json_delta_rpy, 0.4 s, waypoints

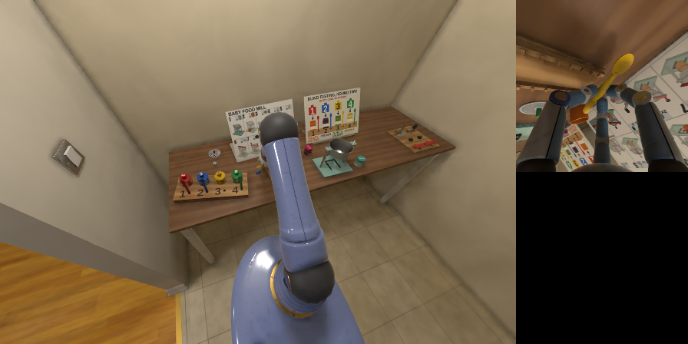R 658 -85 66, 52 -15 -84, 85 23 48, 13, tips 0 -16 147, 13 8 147, -11 7 146. Base. Head -14 50. Camera 15 132 786, 62 -16 -77, -24 -97 0

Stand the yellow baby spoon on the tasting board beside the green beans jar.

{"arm": {"position": {"x": -11.1, "y": 24.3, "z": 20.6}, "rotation": {"roll": -15.2, "pitch": 2.8, "yaw": 16.7}, "grip": 0.00, "thumb": {"thumb_x": 0.0, "thumb_y": 5.3, "thumb_z": -2.1}, "index": {"index_x": -1.8, "index_y": -2.6, "index_z": -1.4}, "middle": {"middle_x": 1.2, "middle_y": -3.1, "middle_z": -0.5}}, "base": {"forward": -0.4, "left": 0.1, "turn_left": 0.0}, "head": {"pan": 0.4, "tilt": -0.3}}
